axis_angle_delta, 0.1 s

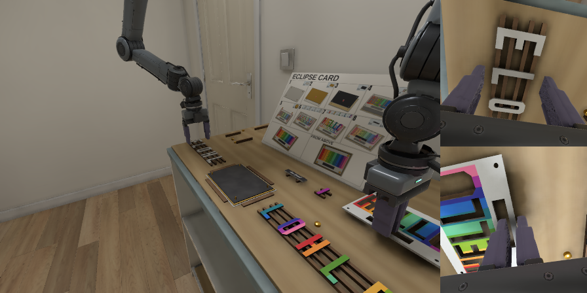R -67 -527 44, 0 0 -100, -92 39 0, 13. L 63 120 51, 0 0 -100, 92 -39 0, 74. Base. Camera -481 -520 348, 67 64 -38, 66 -75 -8

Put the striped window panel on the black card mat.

right position: 0.1 -0.1 -0.8; rotation: -0.82 0.50 -0.28 0.1
left position: 0.0 -0.1 0.0
base: 0.0 0.0 0.0
